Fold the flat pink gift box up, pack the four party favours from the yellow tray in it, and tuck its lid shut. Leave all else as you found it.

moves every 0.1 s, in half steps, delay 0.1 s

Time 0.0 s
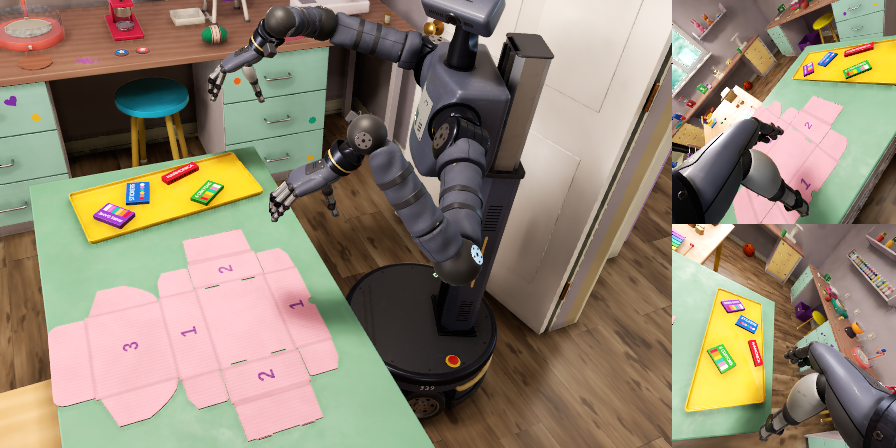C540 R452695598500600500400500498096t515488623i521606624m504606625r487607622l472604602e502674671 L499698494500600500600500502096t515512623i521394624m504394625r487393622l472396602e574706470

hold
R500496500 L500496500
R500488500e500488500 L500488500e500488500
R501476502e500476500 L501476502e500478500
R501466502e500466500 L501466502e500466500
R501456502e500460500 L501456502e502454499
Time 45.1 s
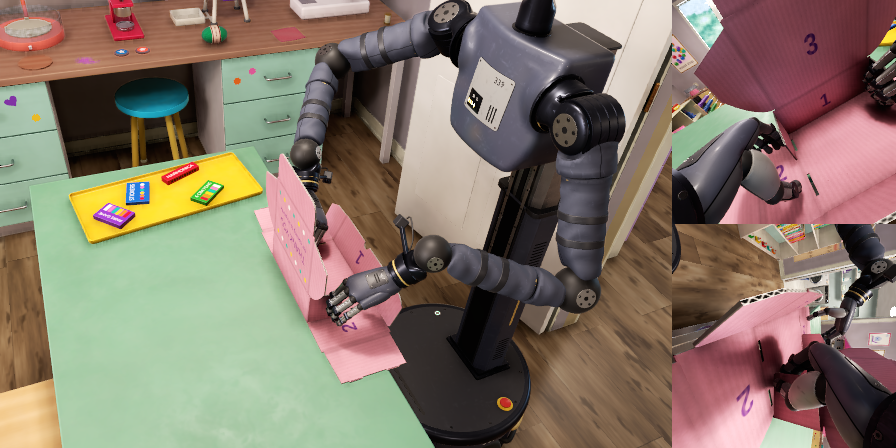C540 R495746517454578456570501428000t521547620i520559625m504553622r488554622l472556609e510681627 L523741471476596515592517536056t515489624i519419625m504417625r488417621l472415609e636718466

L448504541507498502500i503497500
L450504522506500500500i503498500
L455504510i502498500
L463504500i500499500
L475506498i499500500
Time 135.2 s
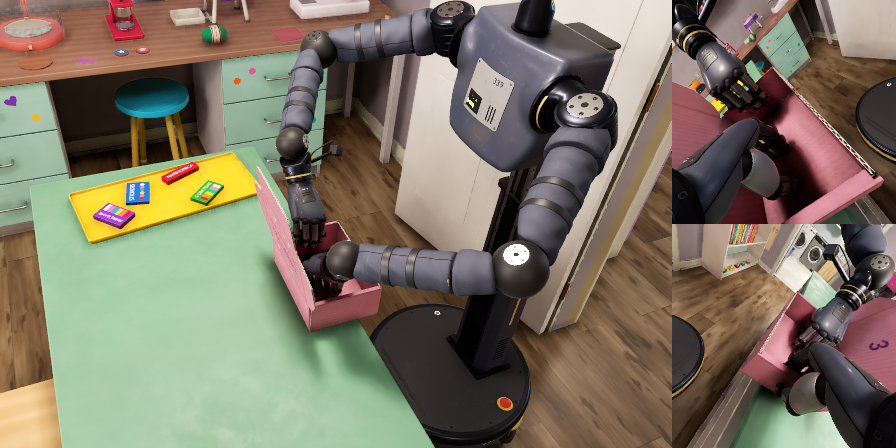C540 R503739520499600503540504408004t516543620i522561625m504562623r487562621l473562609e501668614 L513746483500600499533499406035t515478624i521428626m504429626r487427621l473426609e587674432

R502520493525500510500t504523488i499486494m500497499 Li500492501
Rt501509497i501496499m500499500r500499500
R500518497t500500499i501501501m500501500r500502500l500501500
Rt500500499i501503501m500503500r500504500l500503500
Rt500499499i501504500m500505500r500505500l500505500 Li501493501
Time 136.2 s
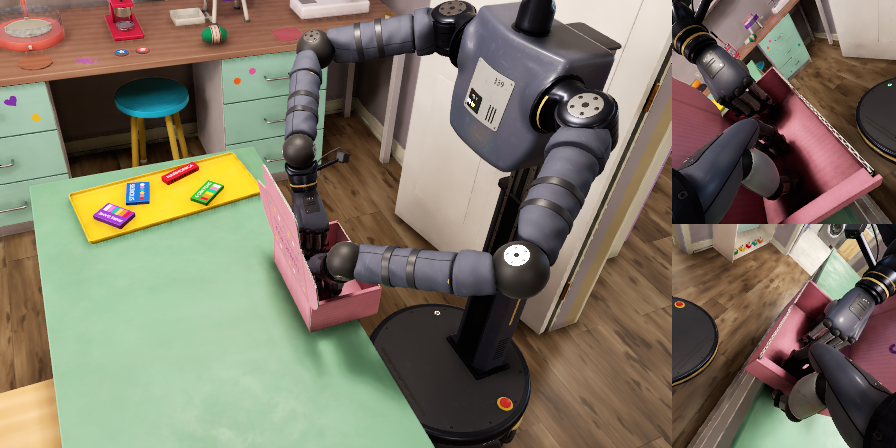C540 R504741519494599515540516410027t516528623i521570625m504570624r487570621l473572609e499665607 L513746483499600500533500406036t515478624i521427626m504428626r487427621l473426609e587673432

R497492503468500485500l499501500 Li500494501
R497496500481502490500 Li500494501
Lm500500501
R497502497500500500500
Li500494501
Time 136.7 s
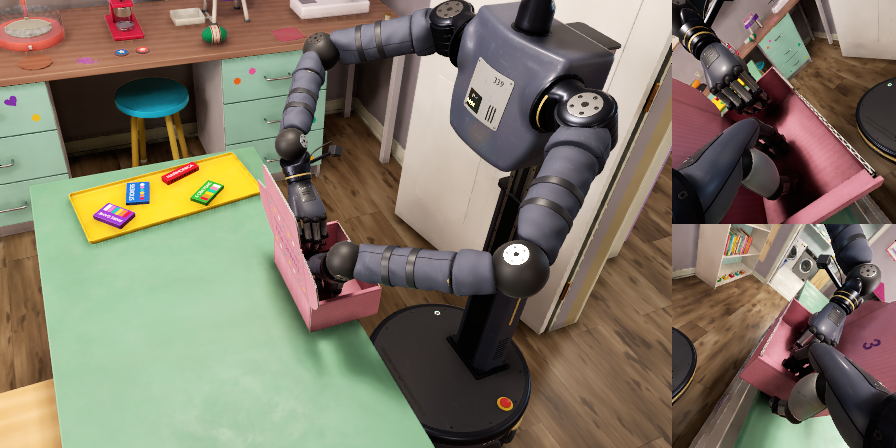C540 R504739519504600494539493408034t515522624i521571625m504571625r487572621l472574609e503670617 L513747483500600500533500406035t515478624i521428625m504428625r487427621l473426609e587673432

hold
hold
R499504498 Li500495501
R500504500
hold
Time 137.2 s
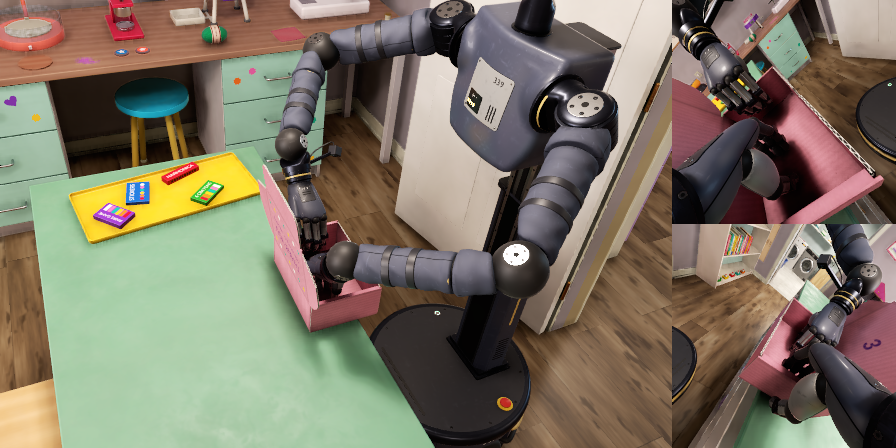C540 R504740519503600494540493408034t515522624i521571625m504571625r487572621l472574609e503670617 L513747483499600500533500406035t515478624i521428625m504429625r487427621l473426609e587673432

Lm500499500
hold
hold
R493488498499500498500 L503502497
R489470499 L503476497
R486446502503500503500e488464505 L501440502i501497501e501462483
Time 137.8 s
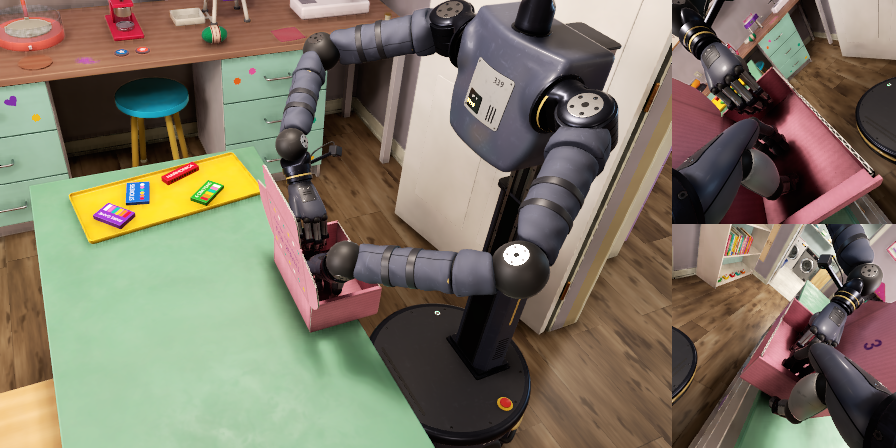C540 R504739519504600494540493408034t515522624i521571625m504571625r487572621l472574609e503670618 L514746483500600499533499406036t515478624i521426626m504428625r487427621l473426609e587673432

R487432506508500506500e486450502 L502410499i500503499e504450478
R484440512508500506500e490458504 L508406493i500505499e510452478
R482464516507500508500 L514420482500498500500e518460479
R485494513 L525454459502494499500
R492514509 L537482439503492500500i500501500
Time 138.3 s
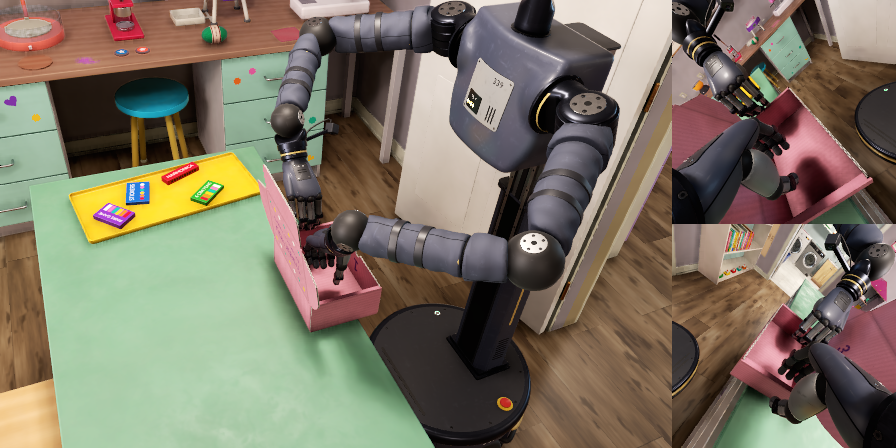C540 R499725522499600498540499408034t515522624i521571625m504571625r487572621l472574609e500661619 L515726481500600498534498406036t515479624i521427625m504428625r487427621l473426609e590662426

R495524504501500502500 L543498428503492500500
R500524500 L541502429501492502500
R501524502 L528508444500494503500
R500532503i499502500m500503501 L511514461498498504500
R498536504 L500522482
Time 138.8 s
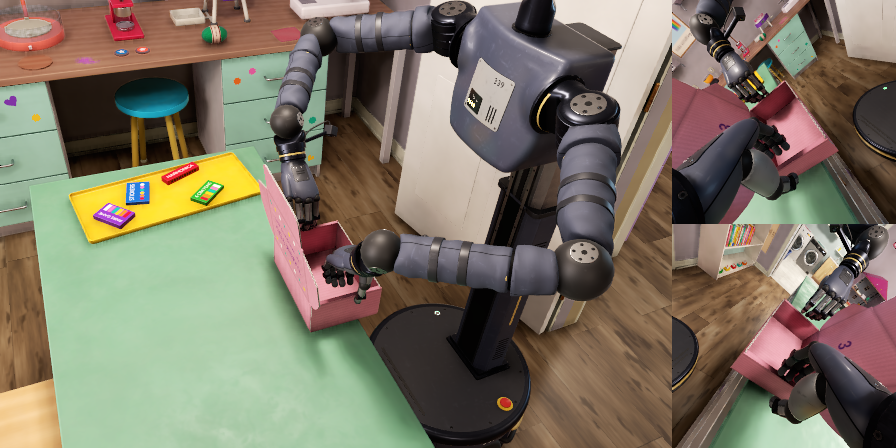C540 R498728522497600498540499408033t515522624i521570625m504569624r487572621l472574609e501662620 L525724464498600499540500408035t515479624i521428625m504428625r487427621l473426609e606661420

R497536505i499504501m500505502 L496528493e503504500
R497536508m500506503 L496530498500500500500e494506502
Ri500505502m500507504 L497532497
Ri500506502 L496536495
R495536504507498499500i500506502m501507504 L496540493i500497501
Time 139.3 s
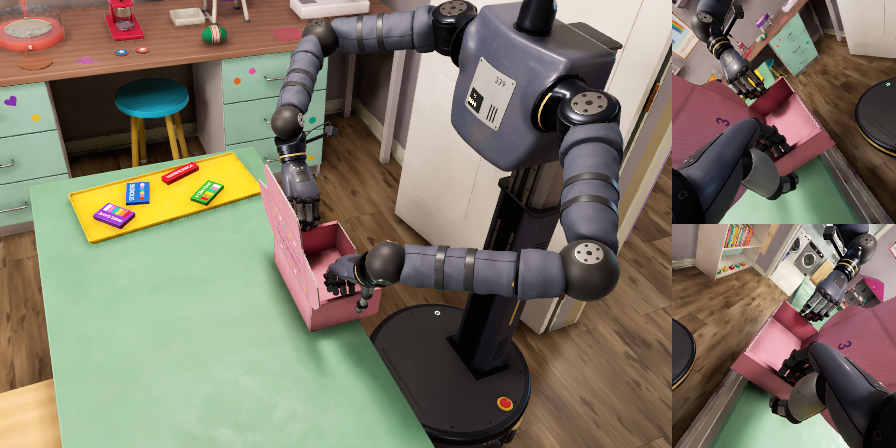C540 R499728522497600496539497408032t515522624i520569624m504569623r487572621l472574609e501663620 L525727463496600499540501408034t515479624i521431624m504429625r487427621l473426609e607662420

Ri500506502 Li500496502m500499501
Rm501508504 L499538490i499494502
Ri500506502m500508504 Li499493503m500498501
Rm500508505 Li499492503m500497501
R497534503i500507502 L499532490
R497526503m500508505 L498506491i500491503m500497501
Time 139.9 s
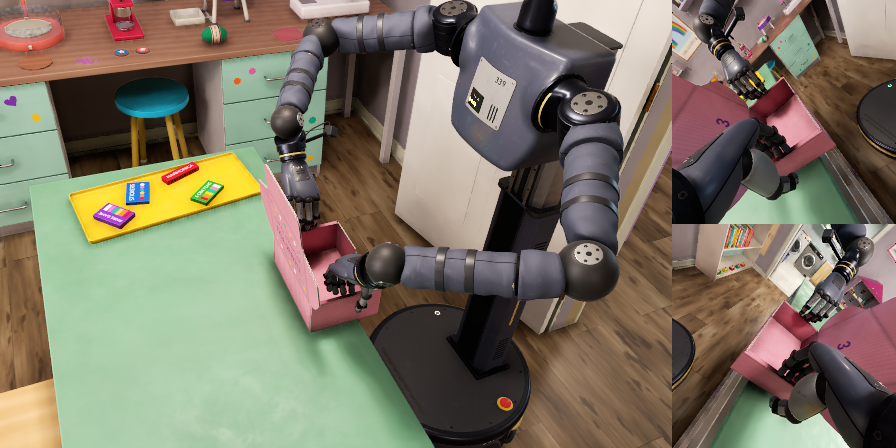C540 R498728522497600495540497408034t515522624i521571625m504571624r487572621l472574609e501663620 L525728463495600501540503408033t515478624i521432624m504429625r487427621l473426609e607662420

R497516503 L496480493i500490503m500499501
R498516501i501506501m500508504 L492478507500504497500m500501500
Ri501501500m500509504 L492490521507510499500i500502499
Ri500496499 L494520529514514501500i500505498
Ri500495499m499510504 L494542524517516501500i500505498
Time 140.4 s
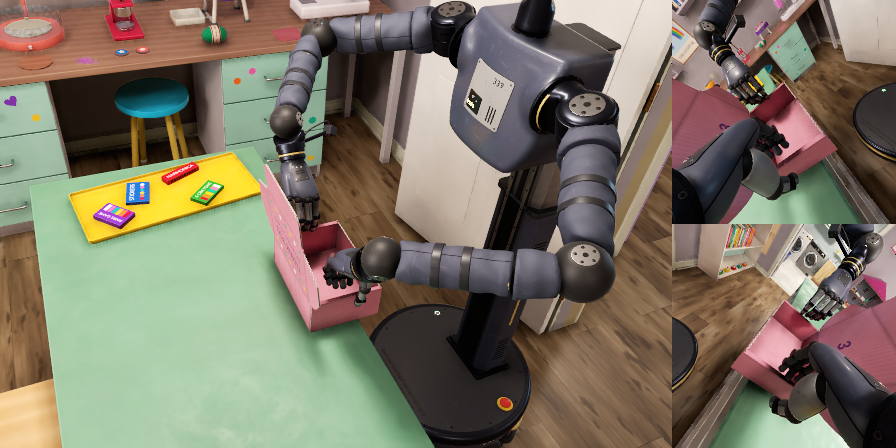C540 R498727522497600497540498408037t515522624i522576627m505571625r487572621l472574609e501663620 L524725465497600503536504407037t515478624i521425626m504428625r487427621l473426609e606662420

L499564511518514503500e485538516
Ri500498499 L501572502517512504500
L503564497514510504500
L500546497510508502500
Rm499510503 L499526498504504502500
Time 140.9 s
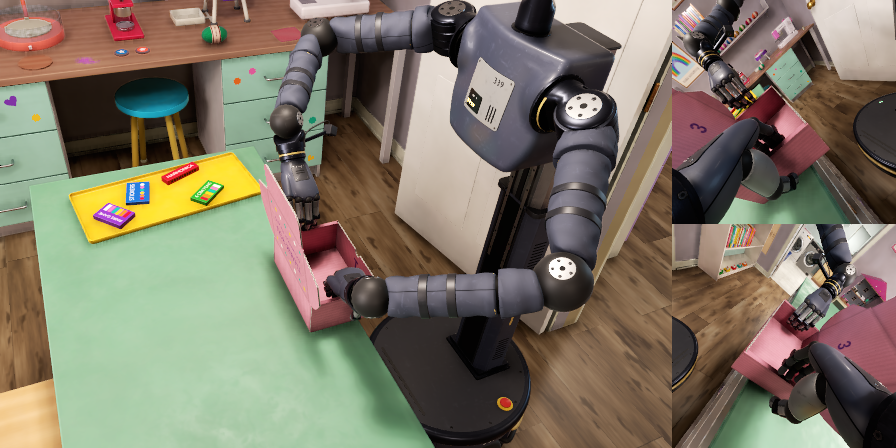C540 R498727523497600497540499408034t515522624i521571625m504571626r487572621l472574609e501662620 L525740468496598519524519405035t515479624i521428625m504428625r487427621l473426609e602672424

L497510500
hold
Lt500496500i500503500m500505500r500504500l500504500
Lr500505500
Lt500496500i500504500m500505500r500505500l500504500
Lt500496500i500503500m500505500r500505500l500505500
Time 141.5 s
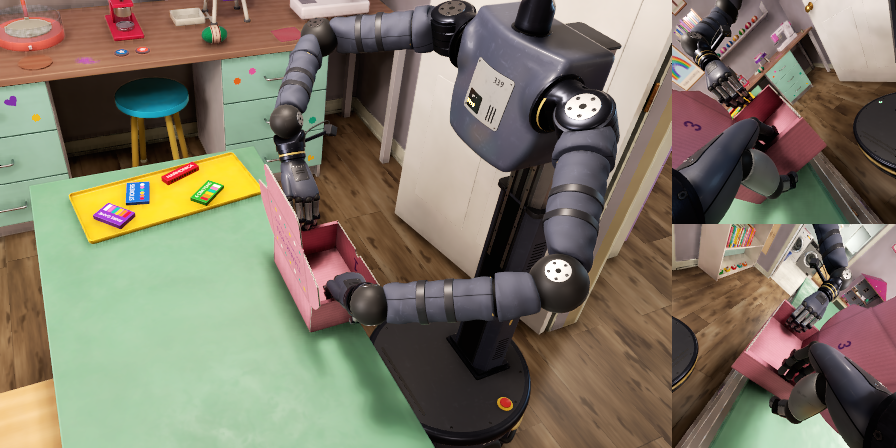C540 R498728523497600497540499408035t515522624i521571625m504571625r487572621l472574609e501662620 L525742468495598520523520405030t515476624i521430625m504432625r487431621l473429609e602674425

Rm499510503 Lt500496500i500503500m500505500r500505500l500505500
Lt500496500i501503500m500505500r500505500l500505500
Lt500496500i501503500m500506499r500505500l500506500
R498516501 Lt500496500i500503500m500505499r500505500l500506500
Lt500496500i500503500m500505500r500505500l500506500
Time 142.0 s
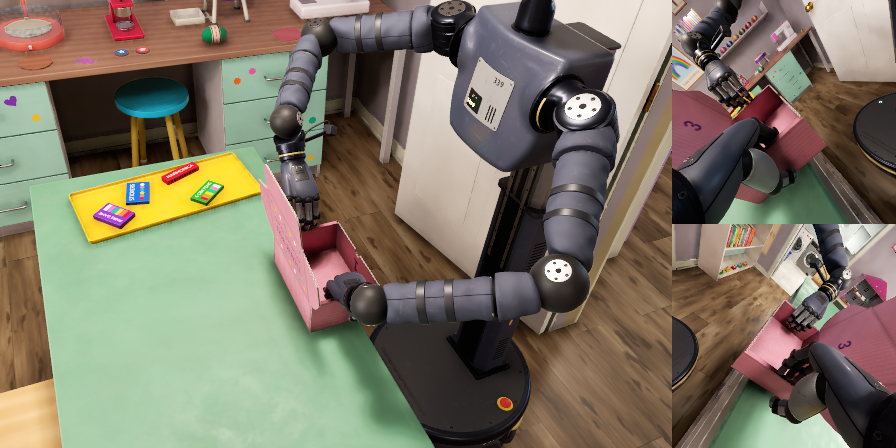C540 R498728523497600497540499408035t515522624i521571625m504572625r487572621l472574609e501662620 L525742468495598519523520405018t515470624i521435625m504439625r487438622l473436609e602674425

Lt500496500i500503500m500504500r500505500l500506500
Lt500496500i500504500m500504500r500505500l500506500
Lt500496500m500505500r500505500l500505500
Lt500501500i500504500m500499500r500505500
Li500504501m500499500
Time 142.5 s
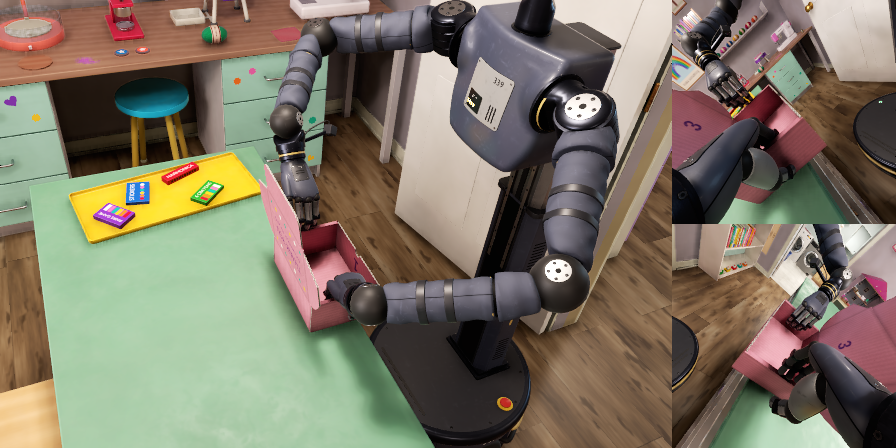C540 R498728523497600497540499408035t515522624i521572625m504572625r487572621l472574609e501662620 L525742468495598520523520405008t515466625i521440625m504445626r487446622l473446610e602674425

Li500504500r500501500
Rm499510504 Lt500497500i500500499m500501500
Lt502481494i499508496m500506498r501502499
Lt503469487i499514494m501509496r501504498
Lt503469485i499516493r501505498
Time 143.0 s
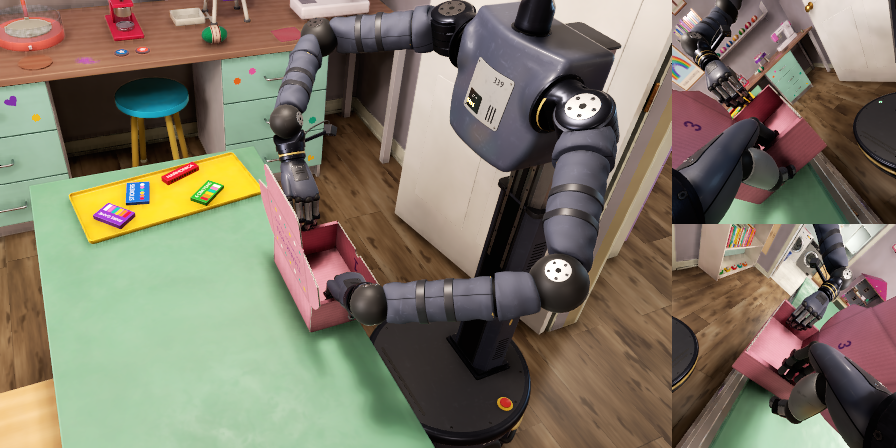C540 R498728523497600497540499408035t515522624i521572625m504572625r487572621l472574609e501662620 L525742468495598519523520405006t515465625i521443625m504445625r487448622l473447610e602674425

Rm499510504 Lt503468484i499517492m501509495r501506497
Lt504466482i499519491m500510494
Lt505462479i499521490m500512494r501507497
R498516501t500496500i500504500m499515503r500504500l500504500 Lt505461478
R498506501t500487500i500513500m499525501r500513500l500513500 Lm501511494
R498492501503502500500t500479500i500521500m499533500r500517501l500518498
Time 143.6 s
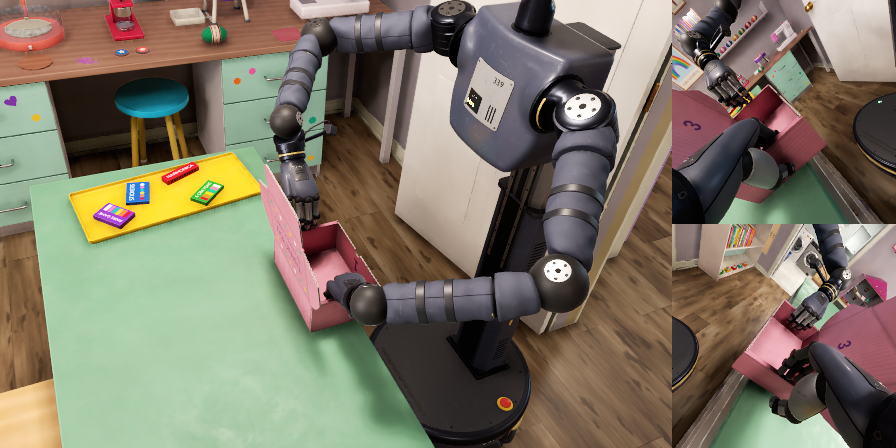C540 R498727523497600497540499408036t515521624i521572625m504572625r487573621l472575609e501662620 L525742468495598519523520405003t516463624i520443625m503446625r487448622l473447610e602674425

R498474501502506499500t500482500i500518500m500526497r500518500l500515498
R499458508500512500500m501503498 Lt504463478i501523489r501503498
R502458517500520500500m501493500e501468528
R501468523502528499500m501491501l500501500
R500476527500534497500m500495500 L500496500t503463479r501505498
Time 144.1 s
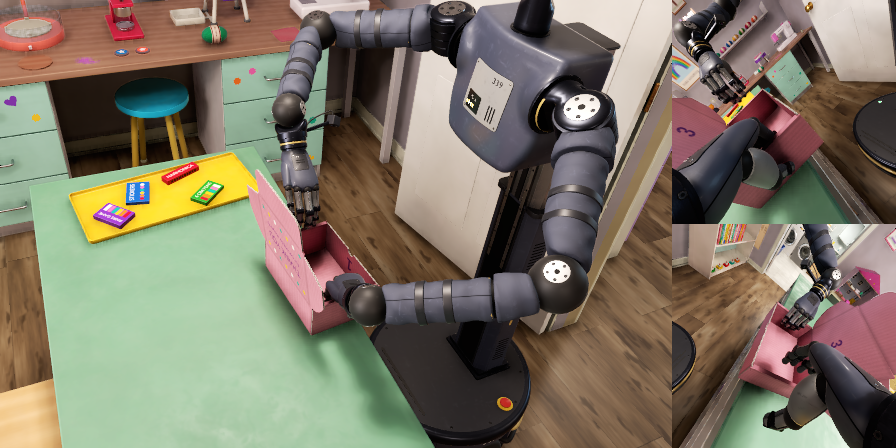C540 R498721525498600499532499405082t515500624i521594625m504599625r487594622l472595607e501658624 L525742468495598519523520405002t516462623i519442625m503446625r488449621l473447610e602674425

R499480530500536497500 L500492500
R499480530499536498500 L500488500
R501480528500536500500 L500484500
R501482528502536499500 L500484500
R498482528500536497500 L500490500
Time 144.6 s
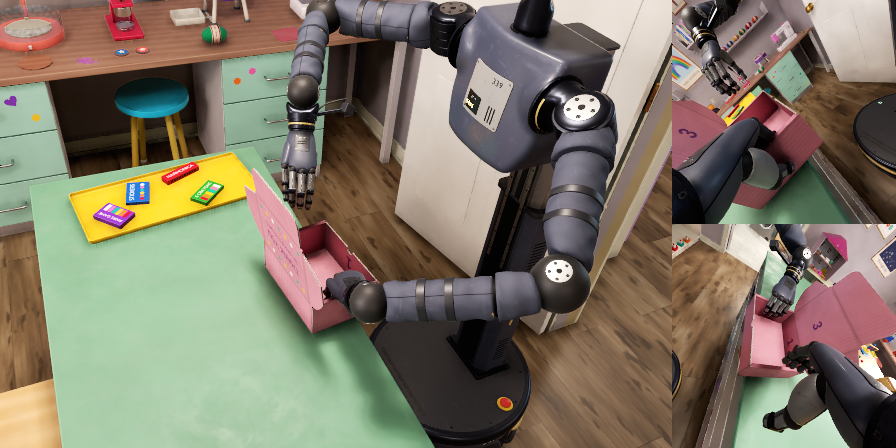C540 R498715532499600499500499400079t515499624i521594625m504594625r487595622l472594607e504653635 L525740468496598519523520405002t516462623i519442625m503446625r488450621l473447610e602673425

R498480528500536497500 L500496500
R499480530500536497500 Lt502464479i500525488r500503499
R498482531500536497500
R494484532502536496500e514490525
R489488533502534493500e514488525 Lt501463479i498523488m502512493r501502499
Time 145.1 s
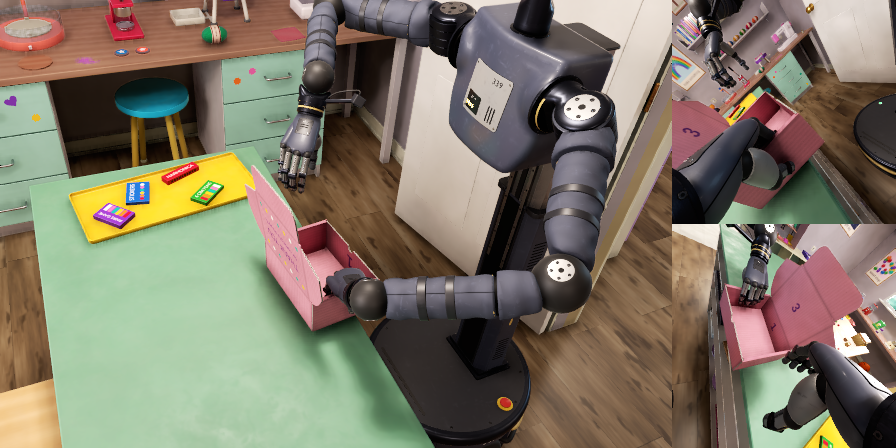C540 R498709540501600499466499406079t515499624i521594625m504594625r487595622l472594607e509651643 L524739468496598519523520405003t517462623i522442625m503446625r487449622l473447610e603673424

R485490534501534492500e515492524
R483490536501534492500e517496525
R483492539502536490500e515492524 Lr501505497
R483492539502536490500
R483490536502534493500
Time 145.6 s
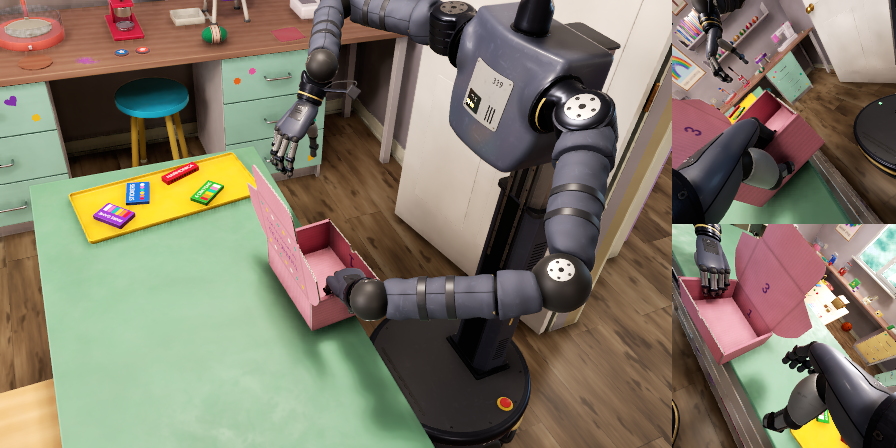C540 R494707550508600499438504422079t515499624i521594625m504594625r487595622l472594607e513649650 L525739468496598519523520405003t516462623i520442625m504446625r488448622l473447610e603672425

R484490533502532493500 L500498500501500502500t501464480i499524489r501506497
R485490532502530493500
R488494526500524494500
R493496517500516497500
hold
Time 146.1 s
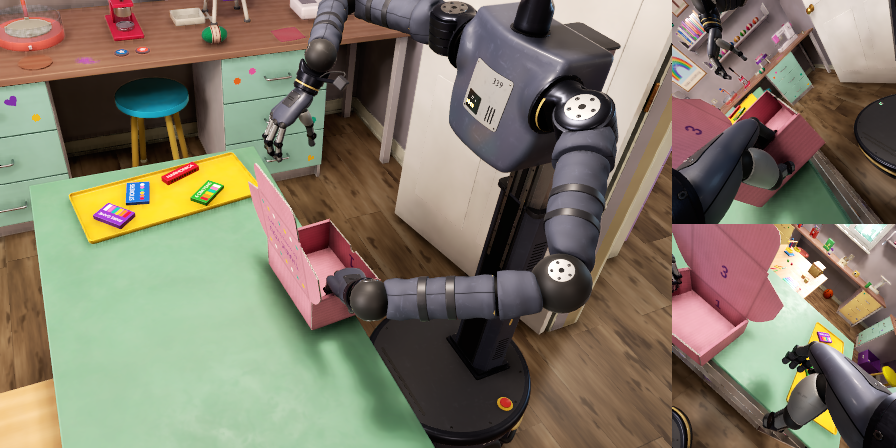C540 R490704559514599496419509443079t515499624i521594625m504594625r487595622l472594607e516648654 L524739468495598520523520405003t516462623i522442625m504446625r488449621l473447610e603673425

R498500501502502499500
R500500500
hold
hold
hold
R501498502
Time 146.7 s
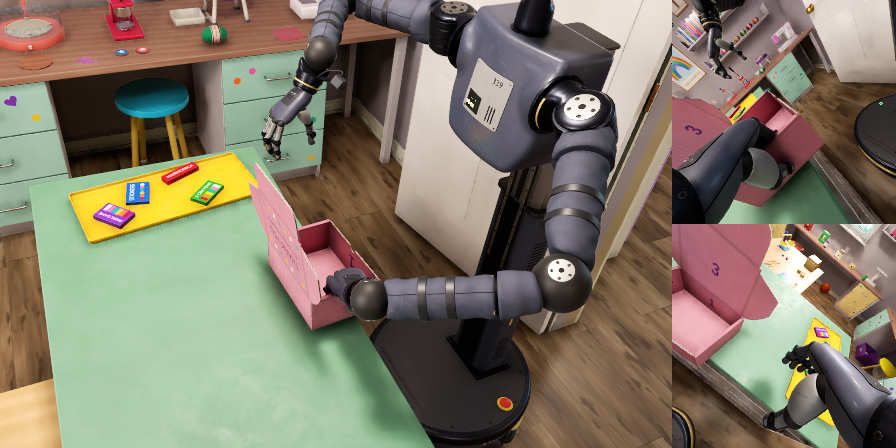C540 R490704559515599496417510445079t515499624i521594625m504594625r487595622l472594607e517648655 L525739468495598520523520405003t516462623i522442625m504446625r488449621l473447610e603673425

R503498500
R503498500
hold
Lt500464480
hold
B503500500
B513500500
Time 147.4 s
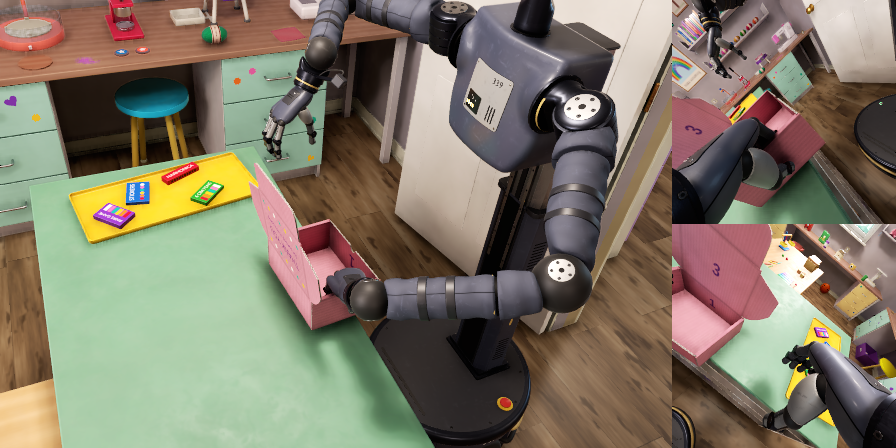C540 R490704560515599497417510445079t515499624i521594625m504594625r487595622l472594607e517647655 L524739468495598520523520405003t516462623i522442625m504446625r488449621l473447610e603673425

B529500500
B543500499
B553500499
B557500499
B556500499
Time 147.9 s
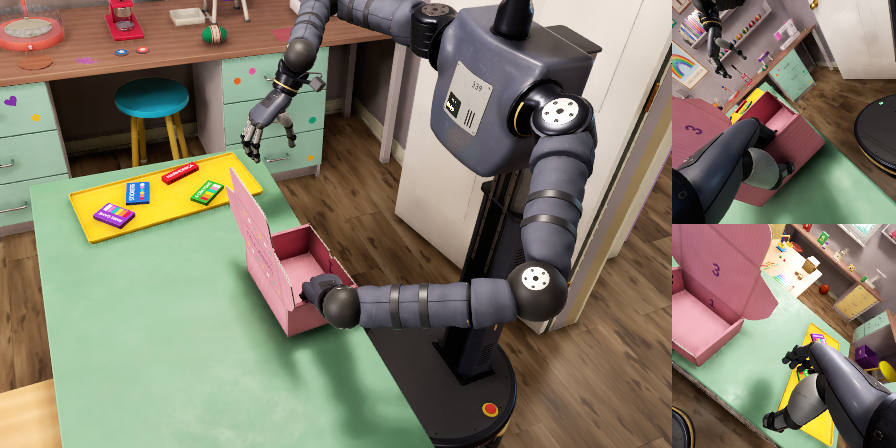C540 R475704553515599496417510445079t515499624i521594625m504594625r487595622l472594607e501647648 L509739461495598520523520405003t516462623i522442625m504446625r488449621l473447610e587673417

B549500499
B538500500
Lt499464480 B524500500
hold
hold
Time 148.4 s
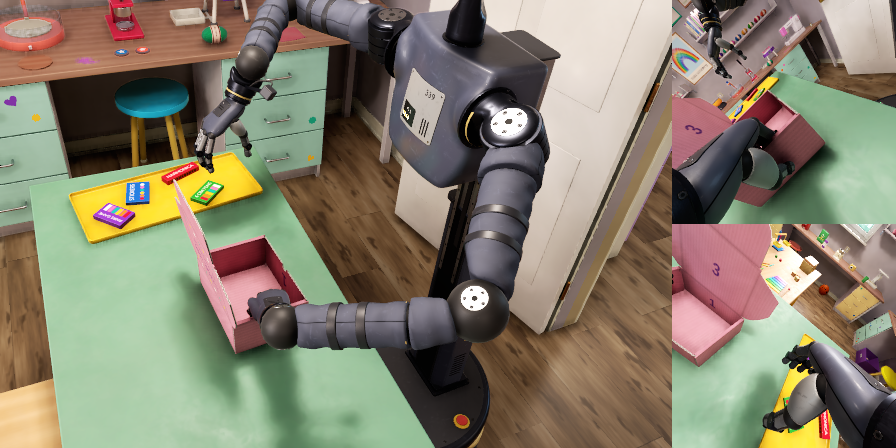C540 R453704542515599497417511446079t515500624i521594625m504594625r487595622l472594607e480647638 L487739451496598520523521405003t516462623i522442625m504446625r488449621l473447610e566673408

hold
hold
hold
hold
hold
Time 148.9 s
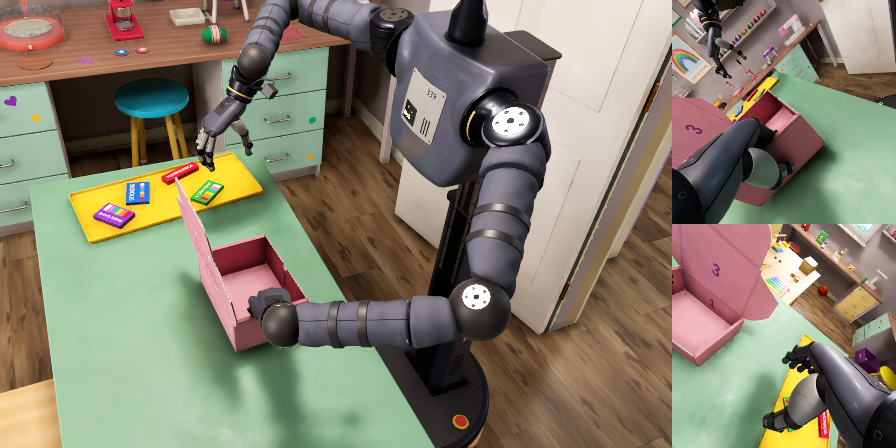C540 R454704543515599496417510446079t515500624i521594625m504594625r487595622l472594607e480647638 L488739451495598520523520405003t516462623i522442625m504446625r488449621l473447610e566673408

hold
L499498508
L490500516
L480502526
L475502535500498500500
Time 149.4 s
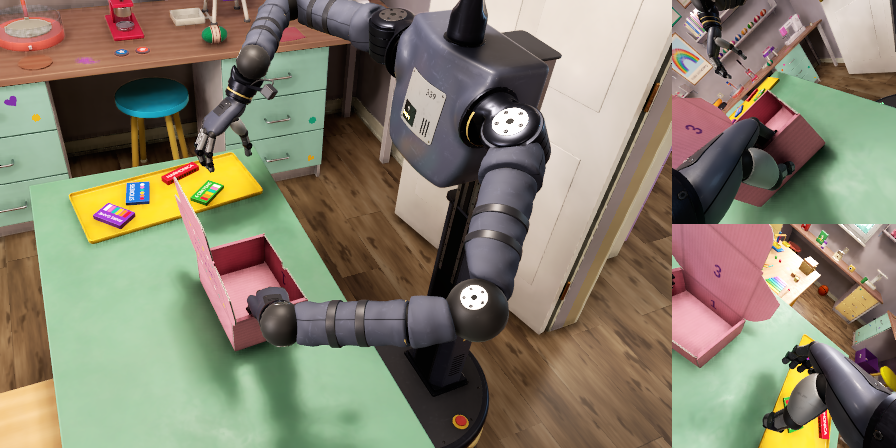C540 R454704543515599496417510446079t515500624i521594625m504594625r487595622l472594607e480647638 L487739453495598520523520405003t516462623i522442625m504446625r488449621l473447610e565673408

L473500542t498465480m501513492
L473500545
L472502544501498502500
L472504544e471502515
L473504539
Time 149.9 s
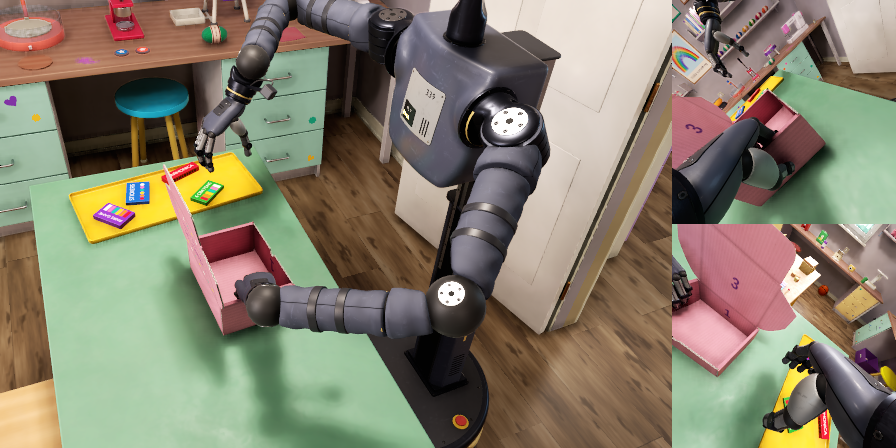C540 R454704543515599496417510446079t515500624i521594625m504594625r487595622l472594607e480647638 L480739464495598520524520405003t516462623i522442625m506446625r488449621l473447610e557676412

L477504534500498500500
L484510524
L493512514
L498512504
L500508500
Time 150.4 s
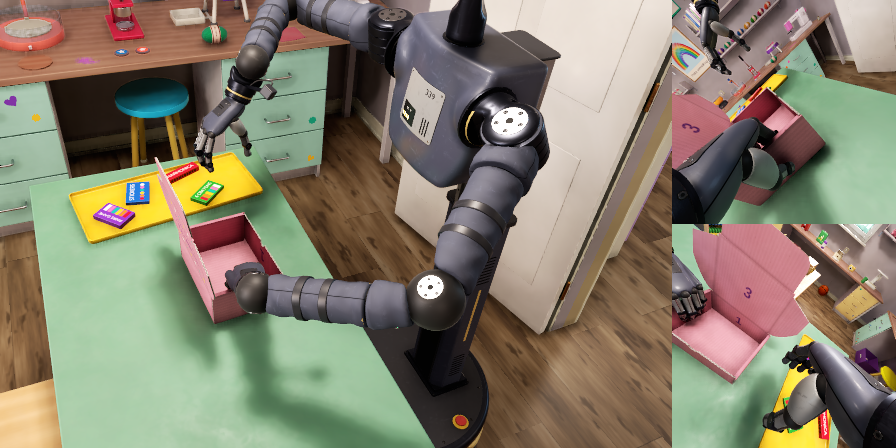C540 R454704543515599496417510446079t515500624i521594625m504594625r487595622l472594607e480647638 L475742472495598520525520405003t516462623i522443625m506446625r488449621l473447610e551677416

L500504500
hold
hold
R497502505500506500500i500499500r500499500 Lt498480492i499512495m499506497r500503499
R492504512501512502500 Lt500499500i500500501m500501500r500500501
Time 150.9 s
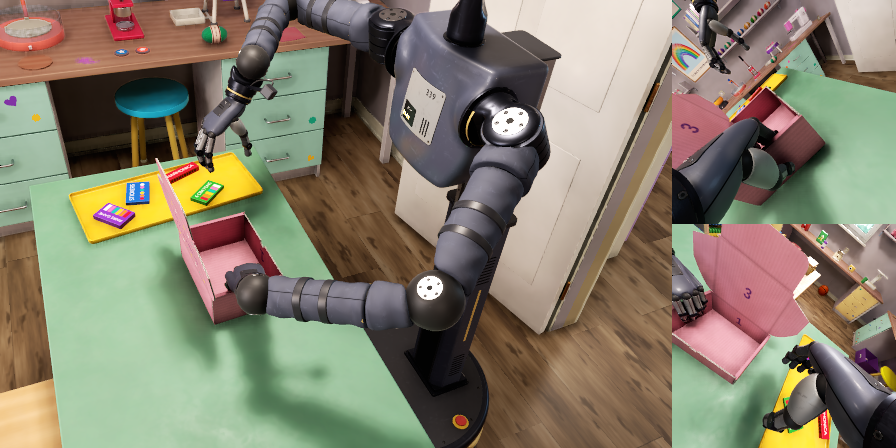C540 R454704543515599496417510446079t515500624i521594625m504594625r487595622l472594607e480647638 L474742472495598520525521405003t516462623i522443625m506446625r488449621l473447610e551677416

R486506520503520503500 Lt500501500i500498500m500499500r500498500l500498500
R481510527503526503500 Lt500502500i500497500m501497500r500497500l500497500
R478512533504530505500 Lt499503499i500496499m501496499r500495500l500495500
R478512535504534505500 Lt499508500i500492500m500491500r500488500l499489500
R478510535504534505500 L501492502t498518500i500485500m499484500r500480500l499482500
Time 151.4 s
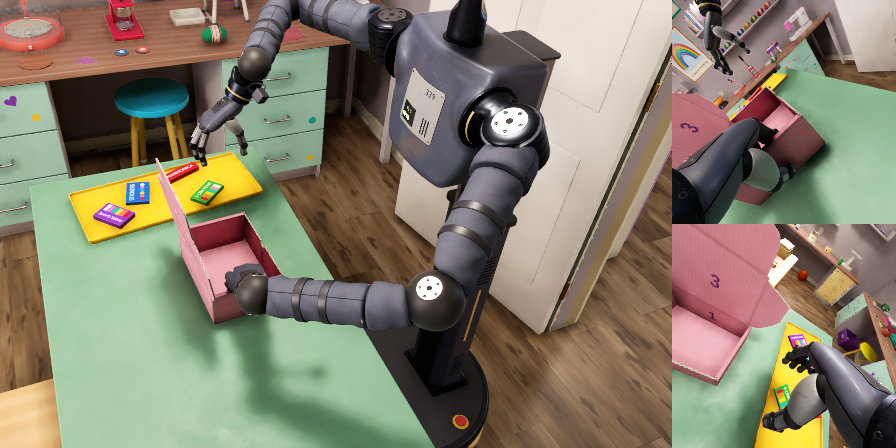C540 R449706550511599496406509466079t515500624i521593625m504594625r487594621l472594607e482648640 L474743472495598520525520405011t517466623i522439625m506442624r487444622l473443610e551678416

R479510534504534505500 L503476500m499484501
R479510534504534505500 L503454500t499510500i499492500r500489500l500489500
R478510535504534505500 L503440500m499495500r500495500l501493499
R478510535504534505500 L504432502500498500500t500500501
R479512534504534505500 L506432500499496498500t500497501m499500500r500502500l500501500e508462479
